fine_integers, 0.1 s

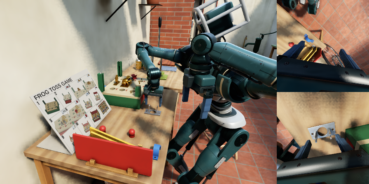R 310 -121 67, -8 -15 -98, 87 -50 0, 76. L 319 314 280, 0 0 -100, 0 100 0, 110. Base. Camera 633 776 563, -22 -89 -40, -97 24 1
31032,-12076,6696,26348,15233,-2275,7646,31881,31385,28044,-14,31367,78,11000,0,0,0

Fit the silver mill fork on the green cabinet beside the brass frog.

30959,-12201,4859,26345,15242,-2404,7646,31888,31405,28024,-16,31372,79,11000,8,15,-3
